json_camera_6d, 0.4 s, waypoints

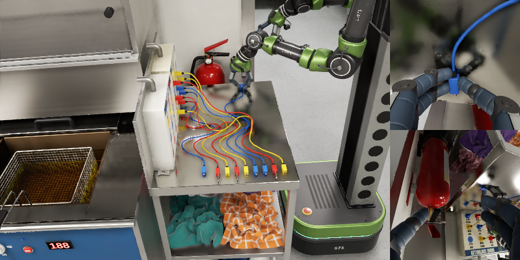R 304 -407 1720, -55 80 24, 42 52 -75, 71, tips 0 -45 145, 12 44 147, -12 44 147. L 204 -195 1661, 12 69 71, -99 9 9, 6, tips 0 11 144, 12 -12 146, -12 -13 146. Base. Camera 878, -9 -80 -60
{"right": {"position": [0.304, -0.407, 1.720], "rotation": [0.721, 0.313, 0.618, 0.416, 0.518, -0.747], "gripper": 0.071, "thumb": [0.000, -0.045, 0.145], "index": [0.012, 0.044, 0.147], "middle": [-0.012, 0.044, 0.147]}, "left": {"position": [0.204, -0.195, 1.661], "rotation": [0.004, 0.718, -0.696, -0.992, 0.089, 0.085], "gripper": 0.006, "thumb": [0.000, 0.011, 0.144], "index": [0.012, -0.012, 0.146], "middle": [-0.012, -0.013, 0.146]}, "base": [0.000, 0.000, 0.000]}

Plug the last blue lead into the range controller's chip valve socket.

{"right": {"position": [0.304, -0.407, 1.720], "rotation": [0.721, 0.313, 0.618, 0.416, 0.518, -0.747], "gripper": 0.072, "thumb": [0.000, -0.045, 0.146], "index": [0.012, 0.044, 0.147], "middle": [-0.012, 0.044, 0.147]}, "left": {"position": [0.203, -0.208, 1.650], "rotation": [0.004, 0.718, -0.696, -0.993, 0.088, 0.085], "gripper": 0.000, "thumb": [0.000, -0.007, 0.136], "index": [0.012, 0.003, 0.140], "middle": [-0.012, 0.003, 0.139]}, "base": [0.000, 0.000, 0.000]}
